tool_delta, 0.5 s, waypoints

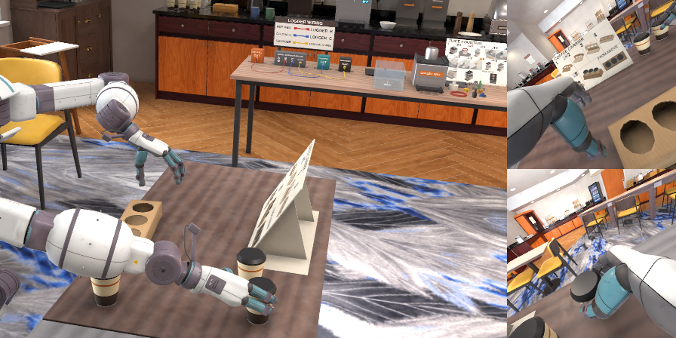R 57 843 1249, 57 58 59, 72 1 -70, 66, tips 22 16 154, 30 105 155, 6 99 155. L -255 797 1800, 19 98 -2, -98 19 9, 100, tips 22 2 153, 30 -118 154, 5 -119 155. Base. Camera 921, 2 38 92, 100 -6 0

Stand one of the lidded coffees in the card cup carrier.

R500500500500500500482t501518497i500484499m500491499 L500500500t500500500i500500500m500501500
